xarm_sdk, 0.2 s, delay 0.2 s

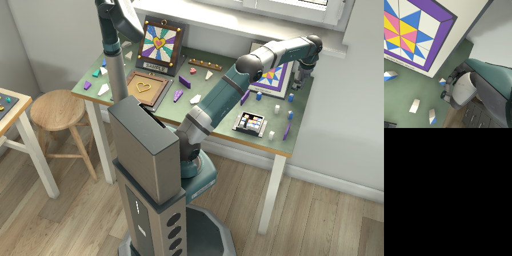R 655 -6 840, -59 -13 -80, 78 18 -61, 0, tips 18 38 105, 19 55 107, 6 43 73. Base. Camera -520 -737 2108, 42 51 -75, 76 -64 0
arm.set_servo_cartesian([654.7, -6.0, 840.2, -142.7, -0.1, 102.8])
arm.set_gripper_position(0)
arm.move_thumb(17.8, 37.5, 105.4)
arm.move_index(19.0, 54.7, 106.8)
arm.move_middle(6.1, 43.4, 73.1)
base.move(0.0, 0.0, 0.0)

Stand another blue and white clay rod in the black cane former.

arm.set_servo_cartesian([660.9, -1.6, 836.7, -143.2, -0.2, 103.3])
arm.move_thumb(17.7, 37.2, 106.3)
arm.move_index(18.7, 56.9, 107.8)
arm.move_middle(5.7, 43.5, 73.8)
